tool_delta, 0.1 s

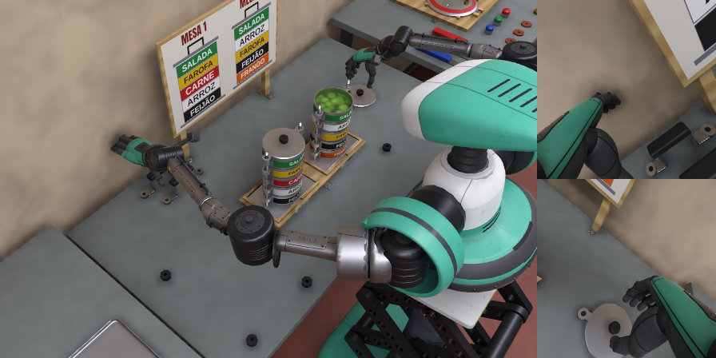R 302 1117 1369, 0 100 -1, -77 0 64, 57, tips 15 11 125, 21 82 126, 4 83 125, -13 83 122, -28 85 109. L -340 1089 970, -21 96 18, 68 28 -67, 96, tips 15 31 112, 21 -123 112, 4 -125 113, -13 -125 110, -30 -120 89. Base. Camera 1201, 0 76 65, 100 0 0

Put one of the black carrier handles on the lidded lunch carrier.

R488500519500500500500t500500500i500500500m500500500r500499500l500501500 L501498503498501500500t500500500i500500500m500498499r497489492l500500500
